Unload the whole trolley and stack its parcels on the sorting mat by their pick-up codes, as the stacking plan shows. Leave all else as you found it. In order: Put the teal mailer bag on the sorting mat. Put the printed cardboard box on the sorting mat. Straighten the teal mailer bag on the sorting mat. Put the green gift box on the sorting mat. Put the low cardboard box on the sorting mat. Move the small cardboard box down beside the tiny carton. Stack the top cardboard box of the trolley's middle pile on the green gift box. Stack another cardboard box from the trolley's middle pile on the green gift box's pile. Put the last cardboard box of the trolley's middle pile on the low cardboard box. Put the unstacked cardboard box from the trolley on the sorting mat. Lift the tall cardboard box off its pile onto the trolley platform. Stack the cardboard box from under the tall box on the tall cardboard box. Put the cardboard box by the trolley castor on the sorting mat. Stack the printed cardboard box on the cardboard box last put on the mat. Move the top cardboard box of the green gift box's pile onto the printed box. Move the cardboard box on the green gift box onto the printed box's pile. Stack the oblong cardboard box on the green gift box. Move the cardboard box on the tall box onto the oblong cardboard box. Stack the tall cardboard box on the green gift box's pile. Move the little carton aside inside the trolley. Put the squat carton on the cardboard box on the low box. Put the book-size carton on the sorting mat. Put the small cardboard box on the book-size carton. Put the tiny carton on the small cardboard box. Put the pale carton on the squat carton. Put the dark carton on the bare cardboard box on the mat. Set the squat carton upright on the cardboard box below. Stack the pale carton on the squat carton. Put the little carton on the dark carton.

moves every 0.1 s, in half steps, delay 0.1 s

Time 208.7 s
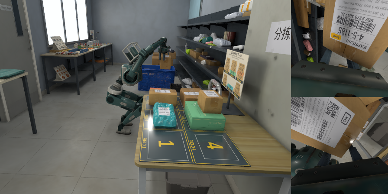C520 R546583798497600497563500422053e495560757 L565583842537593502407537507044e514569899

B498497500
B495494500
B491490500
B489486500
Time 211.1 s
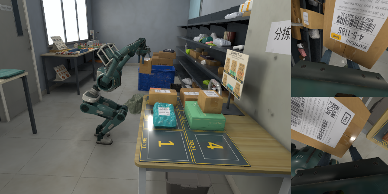C520 R485583729497600497562500422053e431560687 L504583774537593502407537507044e451569829

B477471500
B479474500
B481477500
B483480500
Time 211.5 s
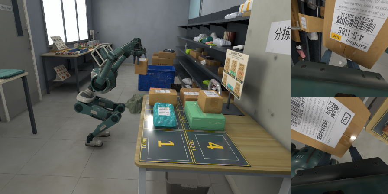C520 R474583717497600497562500422053e421560675 L493583762537593502407537507044e440569817

B486483500
B488486500
B491489500
B494492500
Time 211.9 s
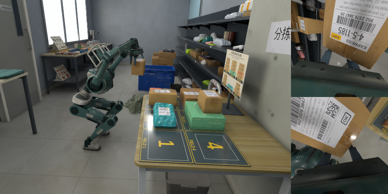C520 R468583711497600497562500422053e416560670 L487583756537593502407537507044e436569812

hold
B499498500
B501498500
B502496500
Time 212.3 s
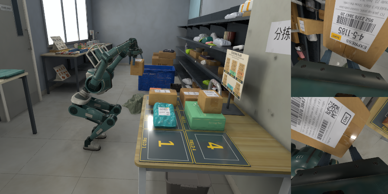C520 R466583709497600497563500422053e415560668 L486583754537593502407537507044e434569810

B503494500
B504492500
B505490500
B506488500
